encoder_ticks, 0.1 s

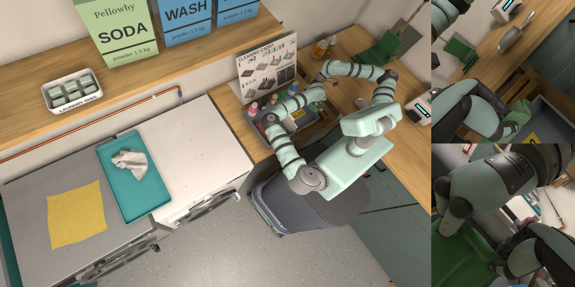R joints 57 84 -46 117 137 -69 -27, 421 -216 127, 1 6 -100, 10 99 6, 2, tips 13 27 105, 18 40 105, 4 42 105. L joints 95 8 -67 89 102 -71 22, 337 -225 125, 1 3 -100, 10 99 3, 1, tips 12 -22 104, 17 -35 103, 4 -36 105. Torso joints 227. Base. Camera 133 699 1234, 29 -26 -92, -59 -80 4
2702,2998,1526,3375,3608,1263,1744,2,13,27,105,18,40,105,4,42,105,3130,2143,1280,3057,3204,1239,2302,1,12,-22,104,17,-35,103,4,-36,105,227,0,0,2048

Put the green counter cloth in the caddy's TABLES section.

2688,2973,1523,3381,3575,1298,1743,0,14,38,102,17,34,103,4,39,104,3123,2162,1265,3079,3212,1226,2309,0,14,-28,102,17,-32,101,3,-35,103,227,0,0,2048
